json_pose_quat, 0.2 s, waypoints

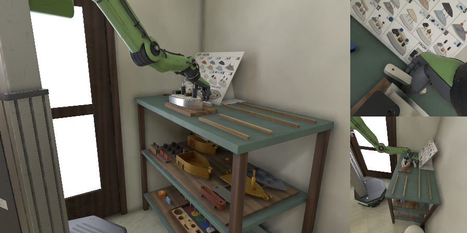R 637 -333 818, 5 -2 -100, 92 -39 5, 37, tips 15 21 124, 24 73 125, 6 73 125, -10 40 66. Base. Camera -476 -731 1050, 87 43 -26, 44 -90 -1
{"arm": {"position": [0.637, -0.333, 0.818], "rotation": [0.022, 0.833, 0.552, 0.016], "gripper": 0.037, "thumb": [0.015, 0.021, 0.124], "index": [0.024, 0.073, 0.125], "middle": [0.006, 0.073, 0.125], "ring": [-0.010, 0.040, 0.066]}, "base": [0.000, 0.000, 0.000]}

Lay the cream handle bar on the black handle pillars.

{"arm": {"position": [0.637, -0.333, 0.817], "rotation": [0.024, 0.834, 0.551, 0.014], "gripper": 0.036, "thumb": [0.015, 0.022, 0.124], "index": [0.024, 0.071, 0.125], "middle": [0.006, 0.071, 0.125], "ring": [-0.010, 0.041, 0.066]}}
